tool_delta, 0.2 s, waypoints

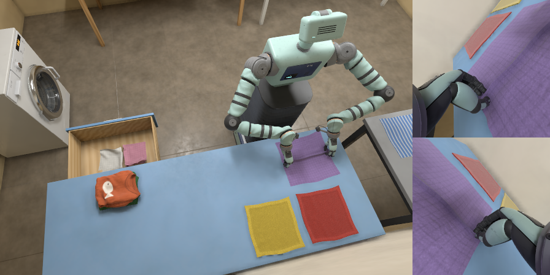R 458 1336 473, 0 100 -2, 22 -2 -98, 0, tips 11 39 102, 19 42 104, 3 46 104. L 704 1336 544, 0 100 -1, -22 1 98, 12, tips 14 -31 102, 18 -53 103, 3 -58 104. Base. Camera 2147, 0 90 43, 100 0 0

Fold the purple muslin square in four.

R500500503500500500500t506523486i497484491m501490495 L500500501500500500489t500493498i500505499m500504499 B500500500
